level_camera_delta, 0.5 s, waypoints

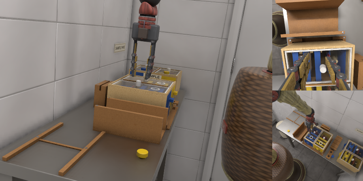R 36 165 979, 0 100 1, -96 -1 27, 41. Base. Camera 349, 3 24 97, 99 -11 0

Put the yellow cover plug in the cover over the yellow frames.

R511554318499500500500 B500500500
